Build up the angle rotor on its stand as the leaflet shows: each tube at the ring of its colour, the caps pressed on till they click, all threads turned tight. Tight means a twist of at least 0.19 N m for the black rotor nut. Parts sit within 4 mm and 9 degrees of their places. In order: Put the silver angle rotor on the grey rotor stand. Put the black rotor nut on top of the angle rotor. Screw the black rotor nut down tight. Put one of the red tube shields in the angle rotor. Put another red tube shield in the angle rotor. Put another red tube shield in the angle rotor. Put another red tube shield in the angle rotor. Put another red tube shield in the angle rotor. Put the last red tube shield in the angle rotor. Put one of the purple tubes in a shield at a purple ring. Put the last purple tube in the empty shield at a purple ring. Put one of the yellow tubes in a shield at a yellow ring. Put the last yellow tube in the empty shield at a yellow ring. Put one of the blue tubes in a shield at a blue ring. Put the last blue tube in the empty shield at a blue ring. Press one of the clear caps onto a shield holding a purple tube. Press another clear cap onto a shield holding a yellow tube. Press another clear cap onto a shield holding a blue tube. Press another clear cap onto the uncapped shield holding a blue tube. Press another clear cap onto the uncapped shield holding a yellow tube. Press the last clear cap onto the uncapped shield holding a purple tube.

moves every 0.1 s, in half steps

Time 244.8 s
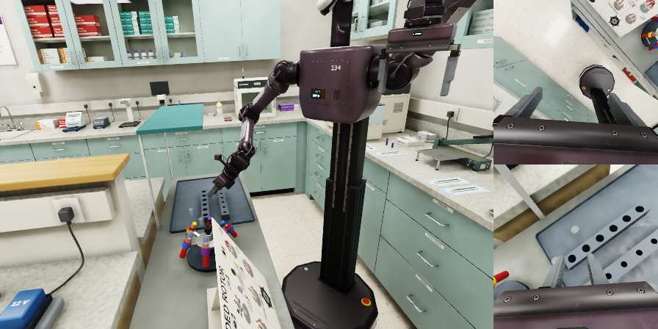C522 R455640523436575516538512592036e502568596 L589523400500600500429500570110e649456446

R511512609504524501500
R511510609504524501500
R511510611504524499500
R513510609504524499500
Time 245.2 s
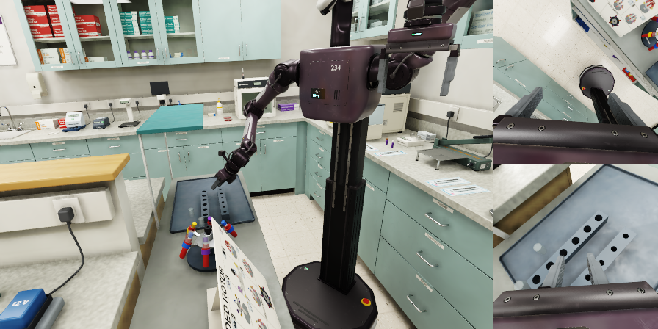C522 R457643547441575530554509584036e509564608 L589523400500600500429500570110e649456446

R513510609504524499500e534480547
R511510609504524499500e538482544
R511510609504524501500e545490536
R515510609504524499500e552494533
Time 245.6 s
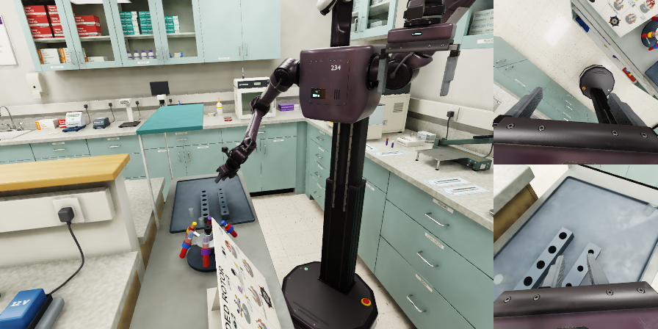C522 R459645571448574542568507573036e518560618 L589523400500600500429500570110e649456446

R515510609506524499500e554494530
R514510607506522499500
R514510607504524501500
R514510607504524501500
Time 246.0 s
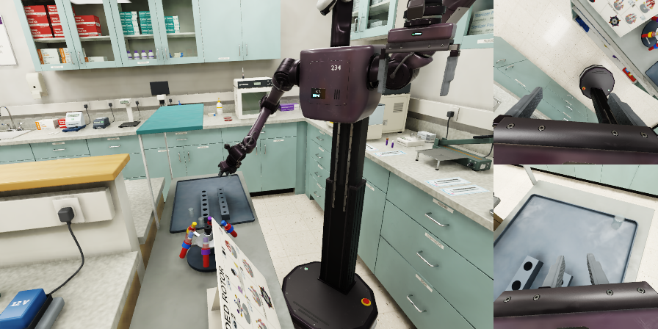C522 R462648595457573553581504559036e532559624 L589523400500600500429500570110e649456446

R514510607504522499500
R514510607504524499500
R516512605504524499500
R514516603504522501500e535508495
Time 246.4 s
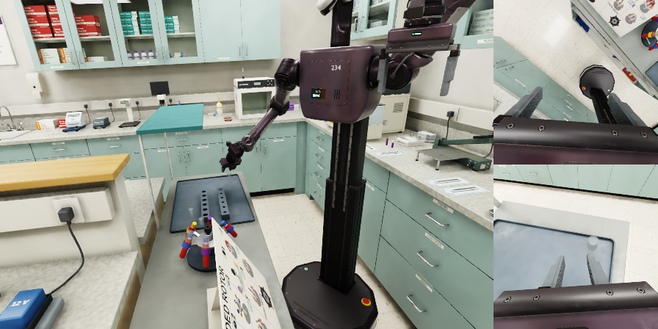C522 R465651618469572562590501544036e545562624 L589523400500600500429500570110e649456446

R515522599504520499500e523510493
R512526578504518499500e512516487
R507526549502512500500
R505516525
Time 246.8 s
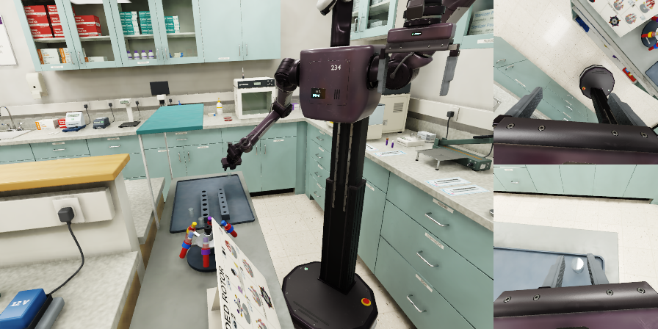C522 R467657633477571567594500533036e548564622 L589523400500600500429500570110e649456446

hold
hold
hold
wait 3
R502498498
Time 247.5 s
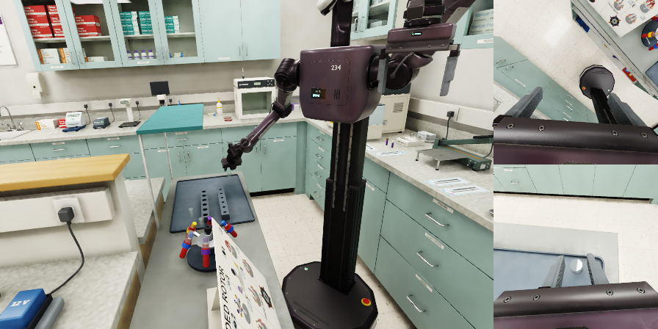C522 R467657634476571566594500534036e549565622 L589523400500600500429500570110e649456446

hold
hold
hold
R502516500
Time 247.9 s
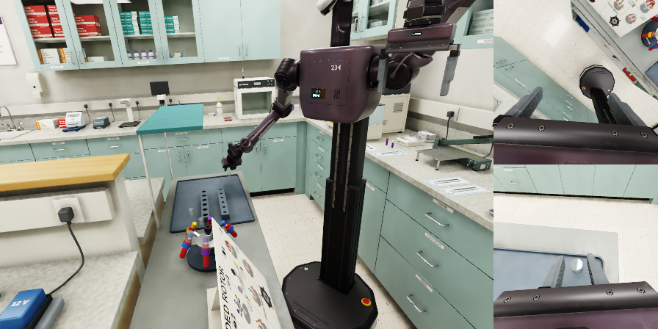C522 R467657633476571566594500534036e549565622 L589523400500600500429500570110e649456446

R502532498502500500500
R502536500
R500530500
R502518500
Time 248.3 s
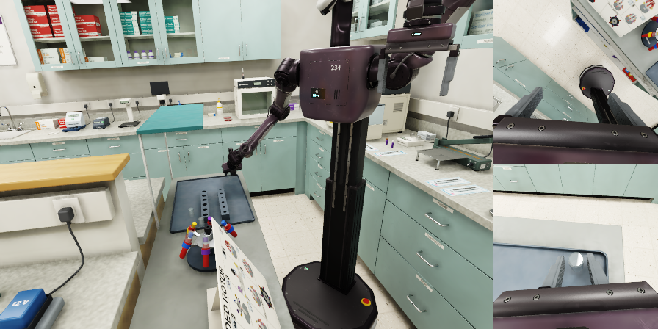C522 R467664633476570567594500534036e545567619 L588523400500600500429500570110e649456446

R502508500
hold
hold
R502498500500500500479
hold
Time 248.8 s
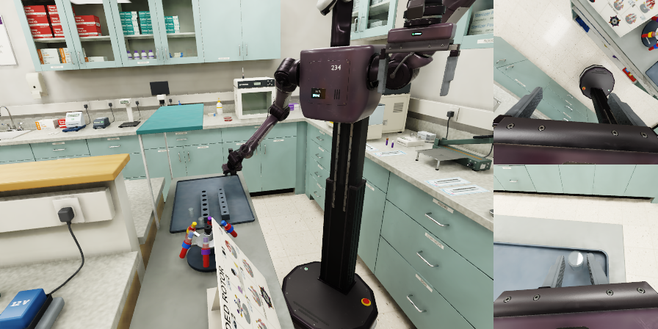C522 R467665633476570567594500534036e545568619 L589523400500600500429500570110e649456446

R502500500
hold
hold
hold
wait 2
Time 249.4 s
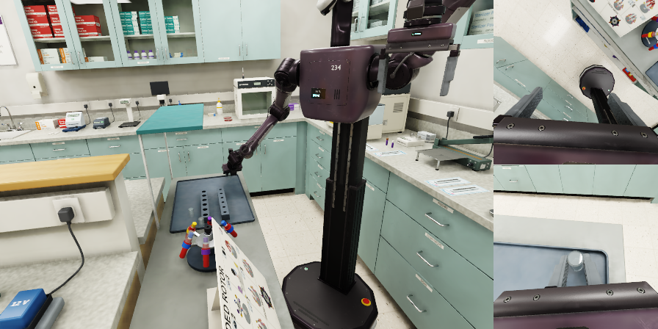C522 R467665633476570567594500534024e545568619 L589523400500600500429500570110e649456446

R499474492500498500500
R497450475500496498500
R491448446501490494500
R487458417499484492500
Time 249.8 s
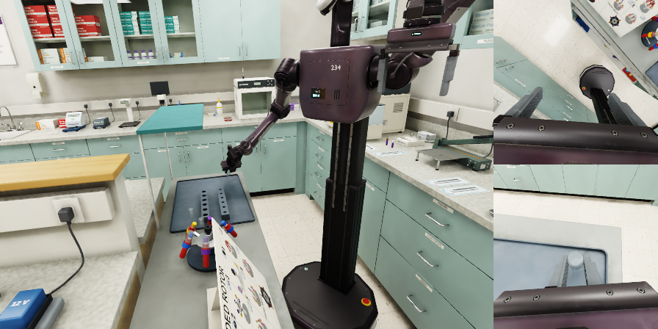C522 R466657627475571566593498538024e545565621 L589523400500600500429500570110e649456446

R483468401499482490500
R482474397499480490500
R480480396499480490500
R482482397499480490500
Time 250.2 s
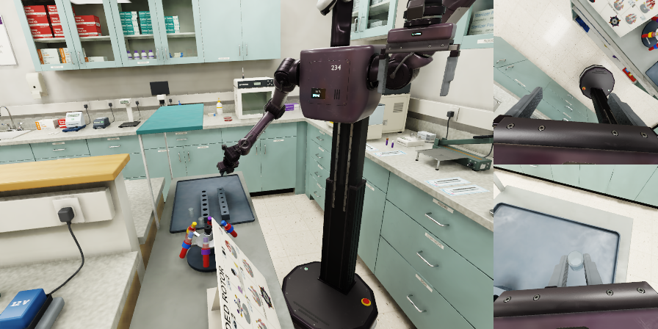C522 R462652607471573562586492550024e538566620 L589523400500600500429500570110e649456446

R482482397499480492500
R482482397497480492500
R484482397497480490500
R484484397499480490500
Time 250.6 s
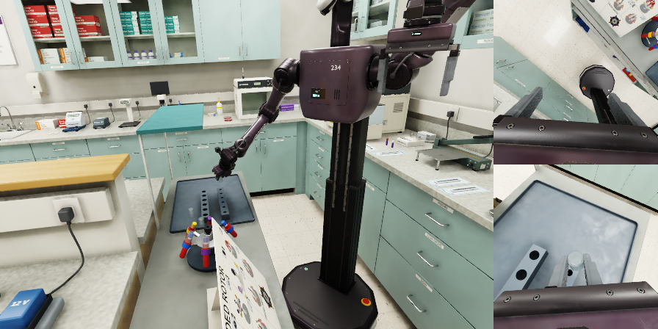C522 R457648581467576556576485564024e528570613 L589523400500600500429500570110e649456446

R486484397499480490500
R488482395499480490500
R492482394497480490500
R494482394497480492500
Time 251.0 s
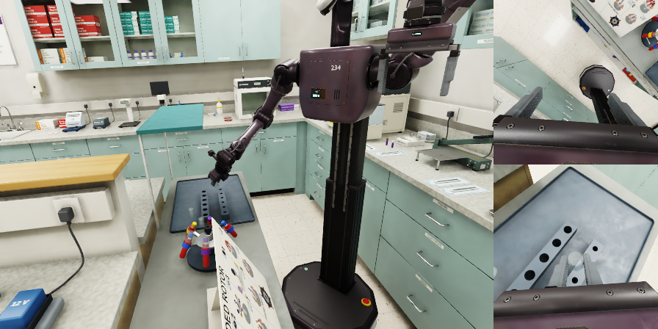C522 R454644557465579551564480575024e520575603 L589523400500600500429500570110e649456446

R500482395499480492500
R502482395499480490500
R506484396497480490500
R510484394497480490500
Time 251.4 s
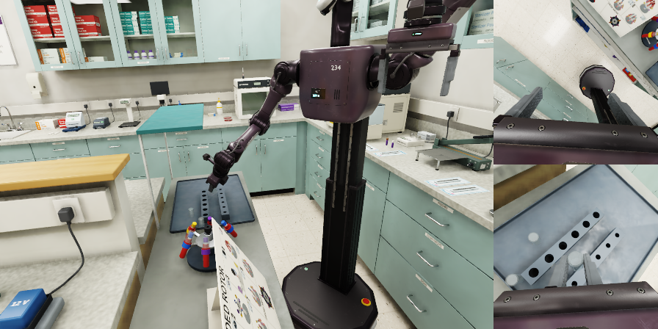C522 R454641534463582545550476584024e515579589 L589523400500600500429500570110e649456446

R514482395499480490500
R516482395499480490500
R518482397497480490500
R518482397497480492500
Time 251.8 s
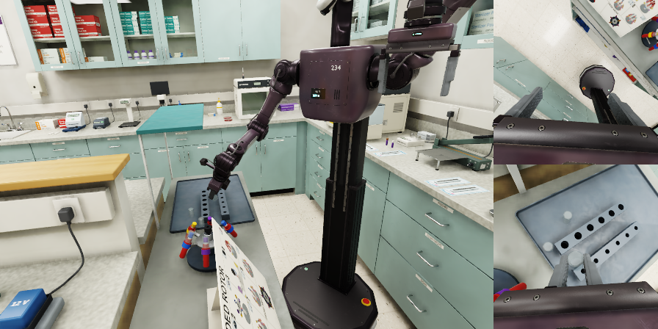C522 R457637510464585539534474590024e512582573 L589523400500600500429500570110e649456446

R520482398497480492500
R520484398499480490500
R520484396499478490500
R520484396497480490500
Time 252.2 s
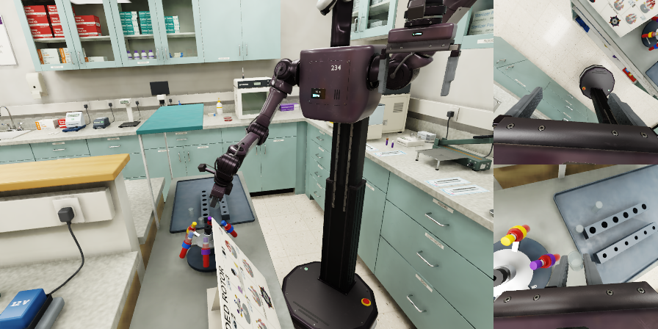C522 R462634486464587533518472594024e511581554 L589523400500600500429500570110e649456446

R524488398497480490500
R525492405497480492500
R524502425497484494500
R523510451499488494500
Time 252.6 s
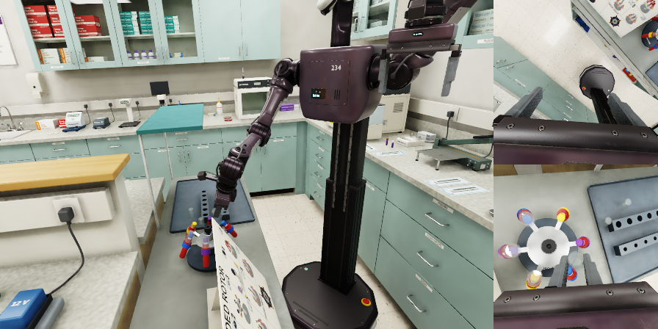C522 R467633465466590527503472596024e512577538 L589523400500600500429500570110e649456446

R513508478
hold
hold
hold
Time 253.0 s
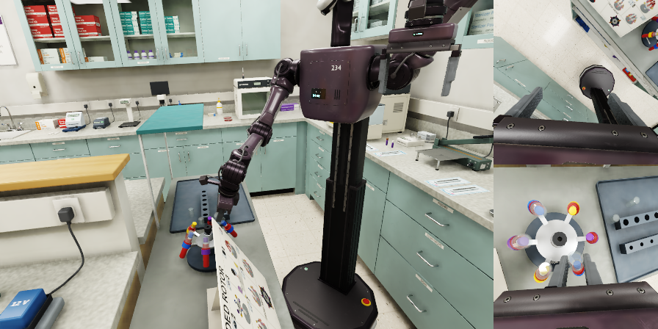C522 R468634462467591526499472596024e513577535 L589523400500600500429500570110e649456446

hold
hold
hold
R499500504
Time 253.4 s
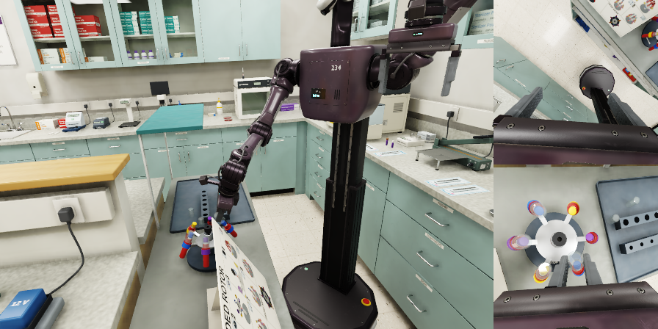C522 R468634462467591526499472596024e513577535 L589523400500600500429500570110e649456446

R499500506
hold
hold
hold
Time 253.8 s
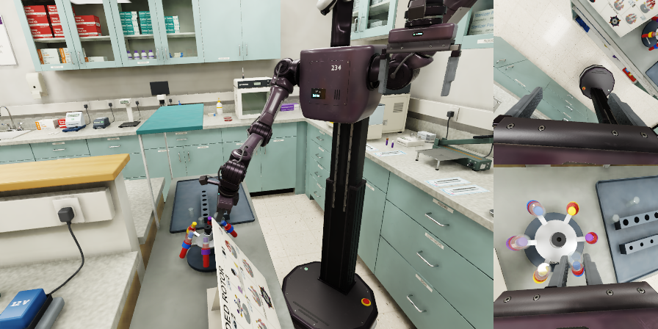C522 R468634462467591526499472596024e513577535 L589523400500600500429500570110e649456446

R501500504
R503502505
R505506505
R505506505500500502500
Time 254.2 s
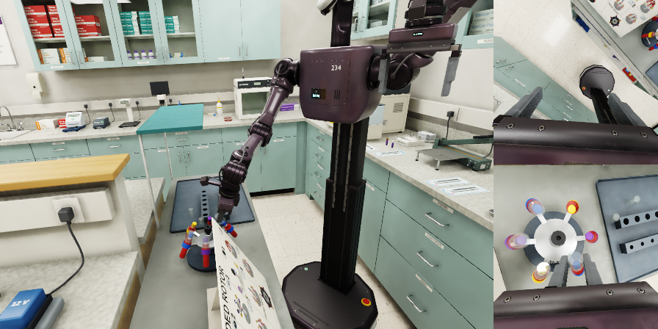C522 R469635463467591526500472596024e513577535 L589523400500600500429500570110e649456446

R505508507499498506500
R505508507499498506500
R507506507499498506500
R507504505501498508500
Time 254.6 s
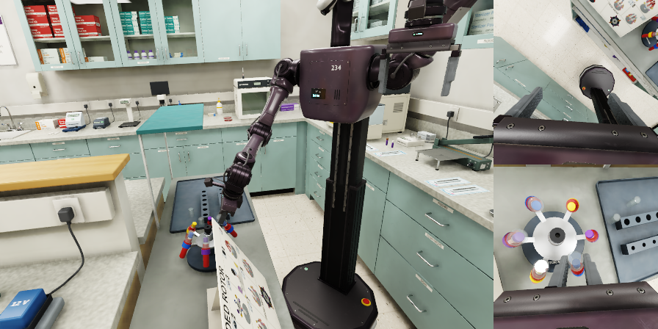C522 R470637463462589525499472596024e513578537 L589523400500600500429500570110e649456446

R505506505501498510500
R505504505499498510500
R505504505499496508500
R507504505501496508500
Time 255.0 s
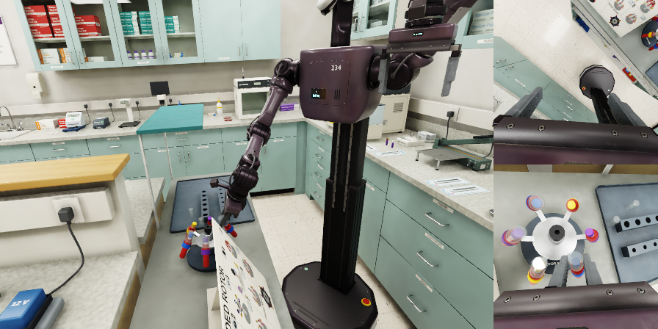C522 R471638464455586524499472596024e512578539 L589523400500600500429500570110e649456446

R507504505499498506500
R505504505499500504500
R503504505
R501502504
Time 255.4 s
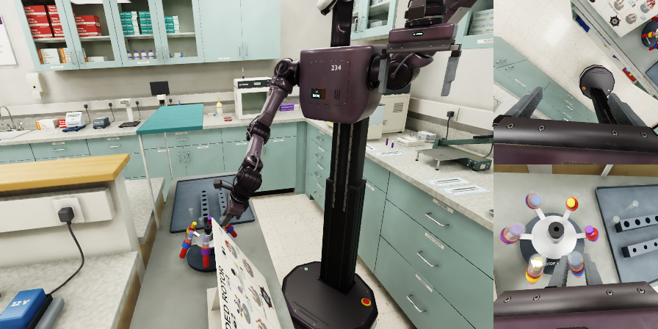C522 R472639464452584524500472596024e511578540 L589523400500600500429500570110e649456446

R499502504
R497502506
R495502505
hold
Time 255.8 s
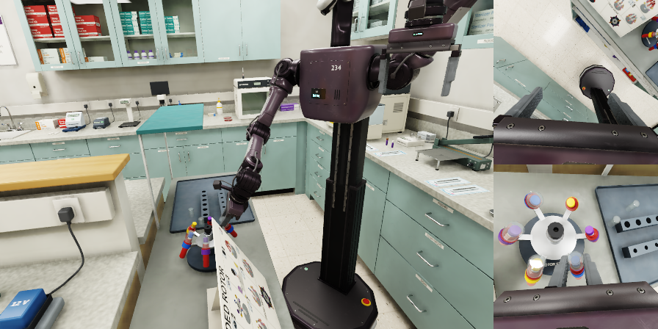C522 R472640464453585524500472596024e511578540 L589523400500600500429500570110e649456446

R497502504498500498500
R497502504499500494500
R497502504499502492500
R497502504500504488500
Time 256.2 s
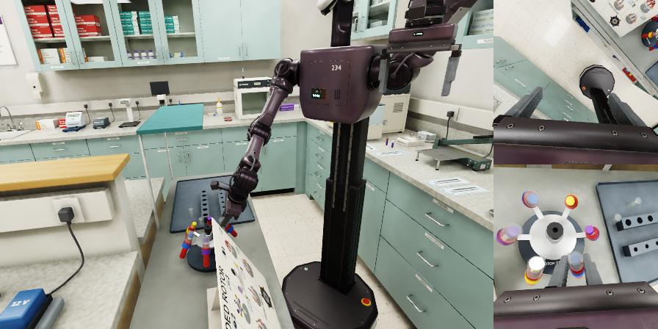C522 R472640464457587525499472596024e512578539 L589523400500600500429500570110e649456446

R499502504500504486500
R501502504500504484500
R504502503500504488500
hold
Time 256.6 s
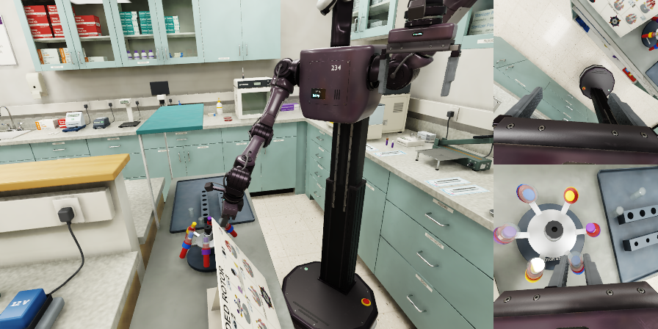C522 R472641464467591526499472596024e515579537 L589523400500600500429500570110e649456446

R503502505
R505506507
R505508507
R505508507
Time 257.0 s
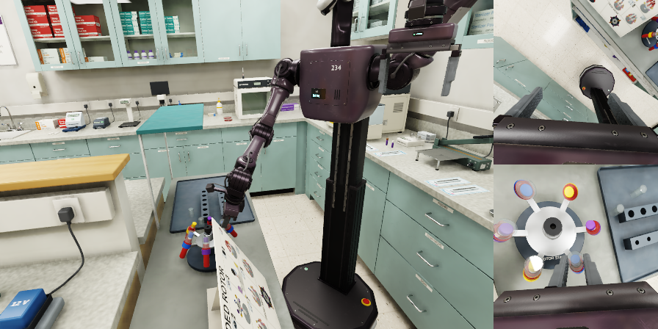C522 R473643465467591526499473596024e515579538 L589523400500600500429500570110e649456446

R505508507
R507510507
R507514507
R509516509
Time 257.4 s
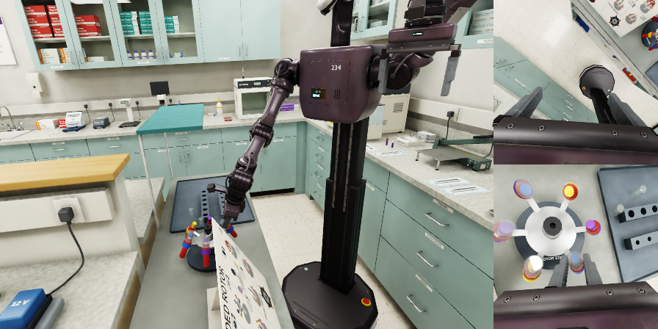C522 R473643465466590526500473596024e515579538 L589523400500600500429500570110e649456446

R509516509
R500498502500500500500
R499498504501500496500
hold
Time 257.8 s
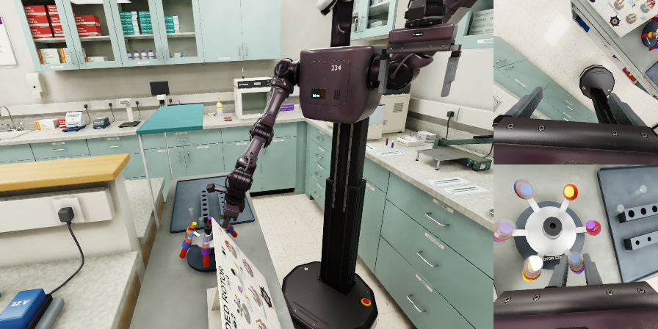C522 R473643465467591526500473596024e515579538 L589523400500600500429500570110e649456446

R501500504500500500500
hold
R501500504
R501500504500500498513
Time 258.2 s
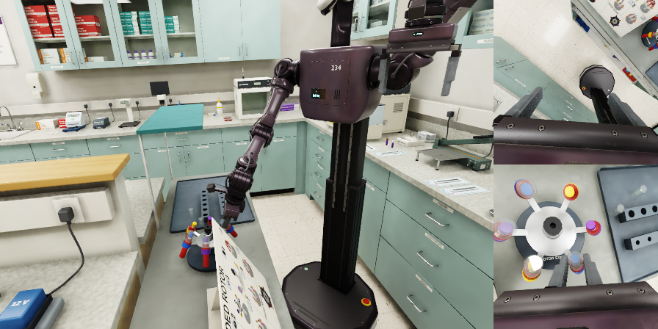C522 R473643465466590526500473596024e515579538 L589523400500600500429500570110e649456446

hold
R499496504500500500500
R492480499
R479458493500498500500
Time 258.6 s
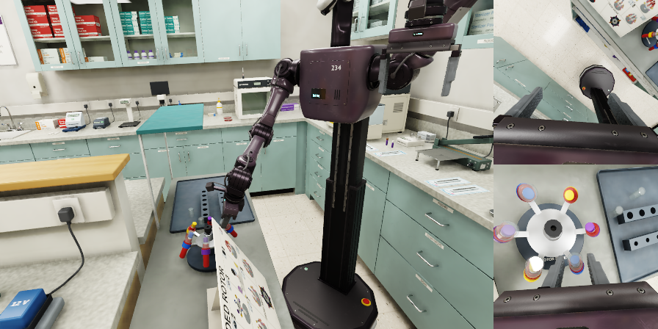C522 R471640464466590526499472596037e514579538 L589523400500600500429500570110e649456446

R467456508496488499500
R458468529492476499500
R460482545490468499500
R463490549490466499500
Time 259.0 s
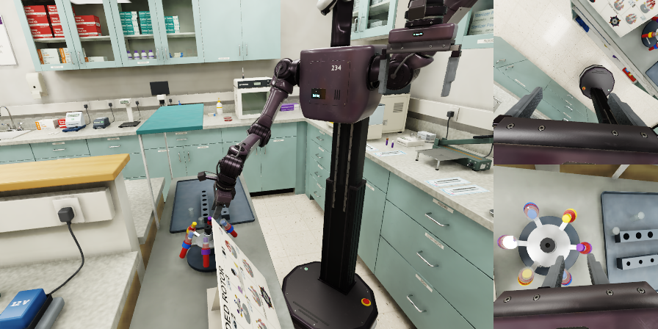C522 R463634470463592513480478596037e513581547 L589523400500600500429500570110e649456446

R467498550490468499500
R469500548490468497500
R471502549490466497500
R471504549490468499500
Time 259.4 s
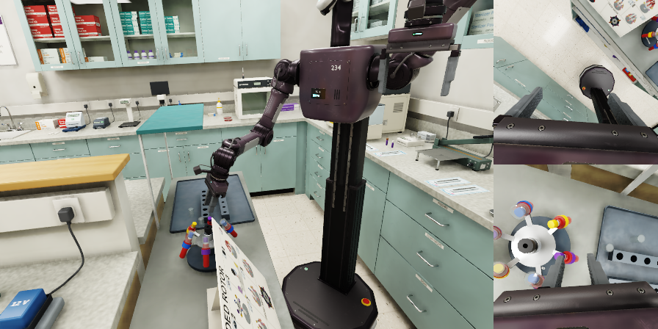C522 R456634481464593497456486589037e516585561 L589523400500600500429500570110e649456446

R473506551490468499500
R473506551490468499500
R473510551490466499500e519504527
R473514551490466499500
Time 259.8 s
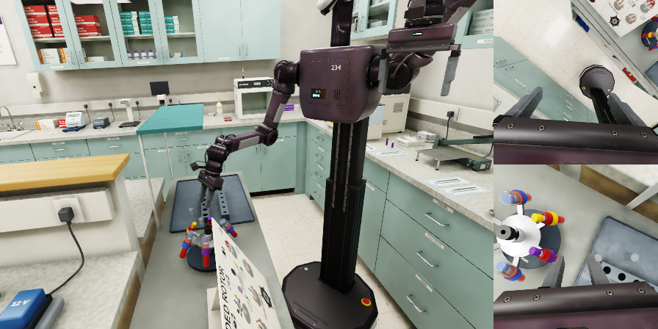C522 R451636490467593483437492578037e522587570 L589523400500600500429500570110e649456446

R475520549492468499500
R475530549492468497500
R475546547490470497500
R478564545490472499500
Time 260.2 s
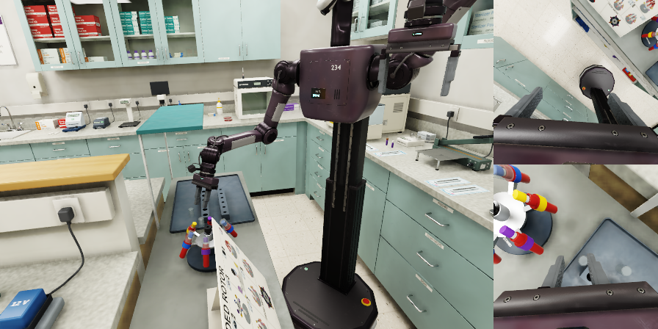C522 R444645502475591468418499558037e522586575 L589523400500600500429500570110e649456446

R485568536494480499500
R493562519496488499500
R499540506
R500514502
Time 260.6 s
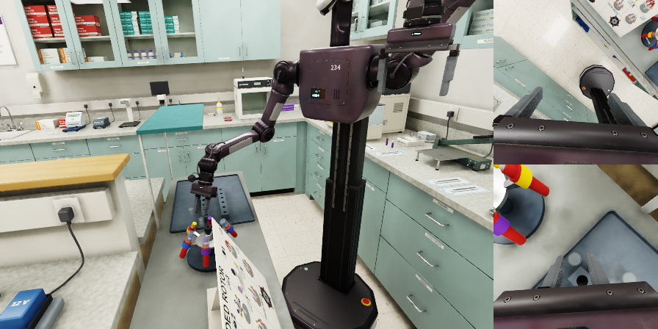C522 R442656506479591463414500551037e519585578 L589523400500600500429500570110e649456446

R502500500
hold
hold
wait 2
R502498500
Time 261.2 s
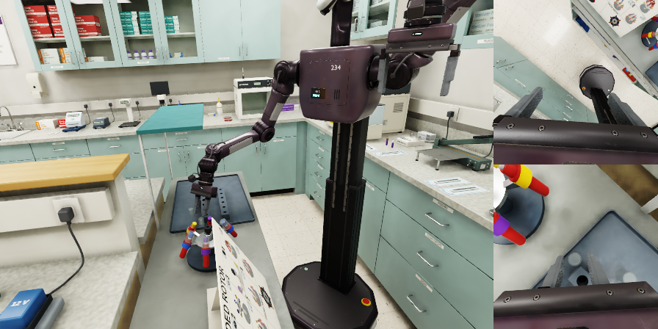C522 R442657506478591463414500551037e519585578 L589523400500600500429500570110e649456446

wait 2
R502498500
hold
R502506500
R504522501
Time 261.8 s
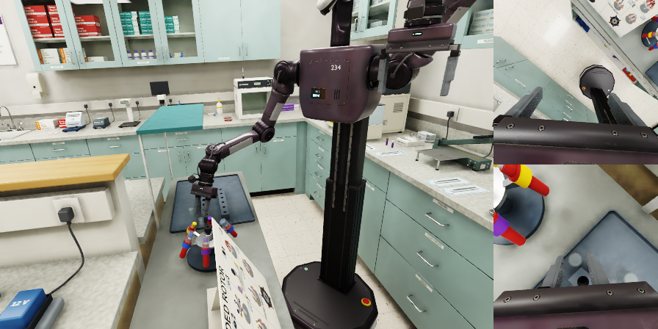C522 R442658505478591463414500551037e519585578 L589523400500600500429500570110e649456446

R506536501
R504536501
R502528500
R500516500
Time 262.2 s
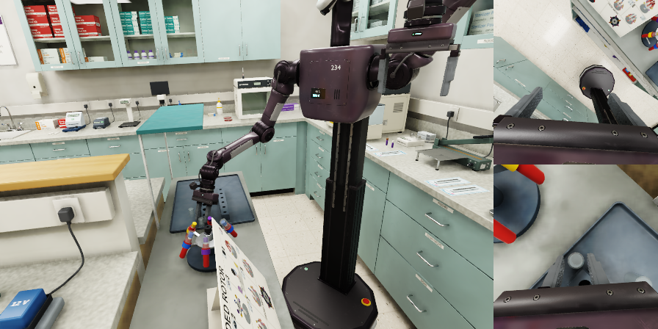C522 R443665505479591464414500551037e519585577 L589523400500600500429500570110e649456446

hold
hold
R504498503500500500478
hold
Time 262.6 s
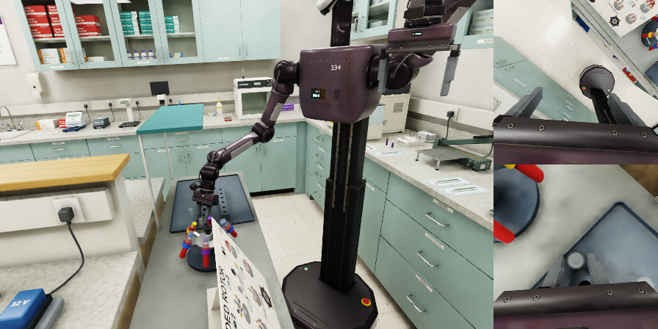C522 R443666505478591464414500551037e519585576 L589523400500600500429500570110e649456446

hold
R500500500
hold
hold
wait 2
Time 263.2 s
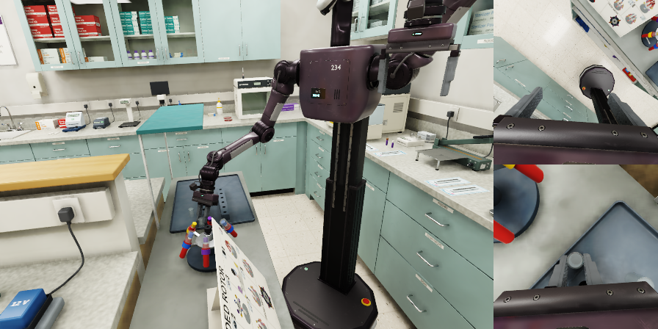C522 R443666505478591464414500551025e519585576 L589523400500600500429500570110e649456446

R502474500
R503446494502500502500
R507428479505500507500
R511422461507500511500
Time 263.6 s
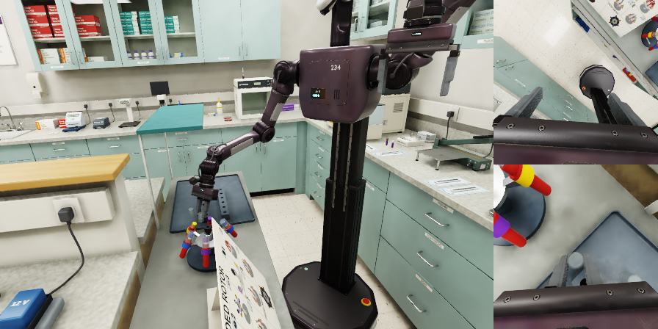C522 R443656503476591465414497551025e520585578 L589523400500600500429500570110e649456446

R516426444510500515500
R517434432511498520500
R517442424511498522500
R517448422511500522500
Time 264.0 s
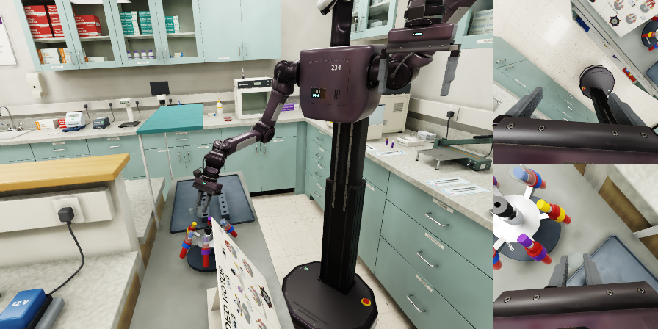C522 R447641488464589472415481550025e518585575 L589523400500600500429500570110e649456446

R519452422513500524500
R517454420513498526500
R513462419513498526500
R509474420513498524500
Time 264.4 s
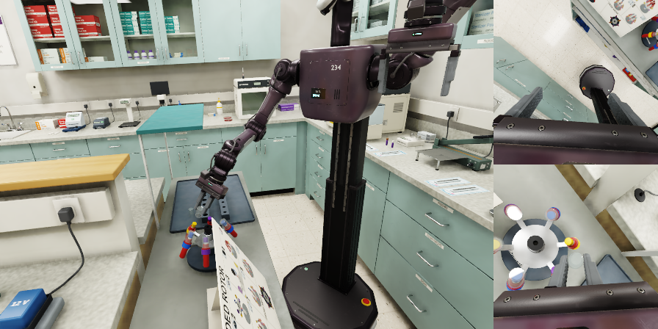C522 R450632470448583481420461546025e507580566 L589523400500600500429500570110e649456446

R497500445511500520500
R487520474506500513500
R491518493
R500506502500498500500
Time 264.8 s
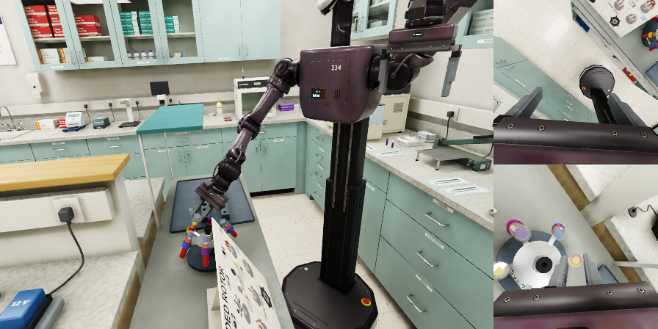C522 R448634461439578485425450544025e501575557 L589523399500600500429500570110e649456446

R503500505
hold
hold
R499502504
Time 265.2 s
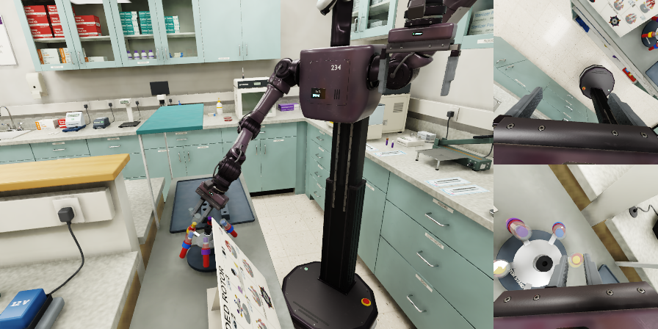C522 R448634462440578485425450543025e501575557 L589523400500600500429500570110e649456446

R497506508502500500500
R497508508500500502500
R497508506496498501500
R497506508495496503500
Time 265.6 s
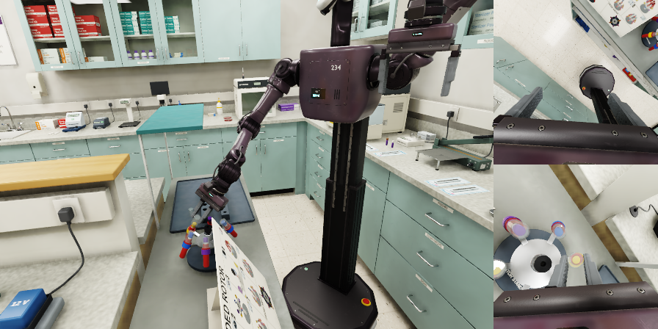C522 R448636462439578485425450543025e501575558 L589523400500600500429500570110e649456446

R497506508495496503500
R497508506494496503500
R497508506494496503500
R499506506493496505500
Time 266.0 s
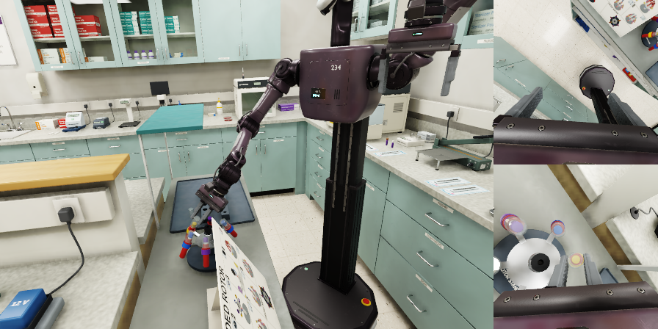C522 R447638463438576480425450543025e500575561 L589523400500600500429500570110e649456446

R499506508491496505500
R499506508491494505500
R499504508494494503500
R499504506496498501500
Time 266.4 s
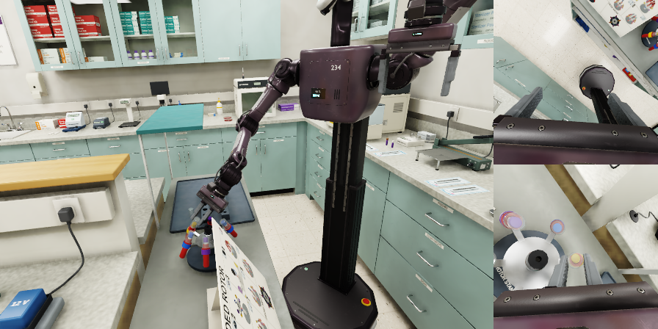C522 R446639465436572473425450543025e499574565 L589523400500600500429500570110e649456446

R499504504
R499504504
R498502502
R498500500
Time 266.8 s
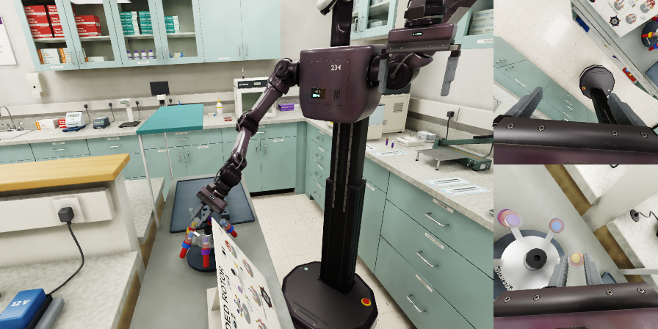C522 R446641465436572472425450543025e499574565 L589523400500600500429500570110e649456446

R498498498
R498498498
R498500498
R498500498502502498500
